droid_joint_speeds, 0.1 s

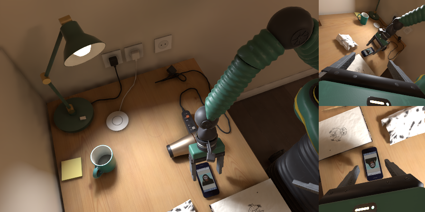R joints 28 50 20 106 17 30 69, 492 -182 46, 6 40 -91, 99 -15 0, 86. L joints -8 2 -7 139 75 44 72, 409 15 280, 31 -67 -67, -79 -57 21, 110. Torso joints 605. Base. Camera 733 -33 908, -20 -48 -86, -92 40 -1

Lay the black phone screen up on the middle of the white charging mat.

[-0.08, 0.19, 0.00, -0.02, 0.02, -0.19, -0.02, 0.24, 0.00, -0.01, 0.00, 0.01, 0.00, 0.00, 0.00, 0.00, 0.000, 0.000, 0.000, 0.00]
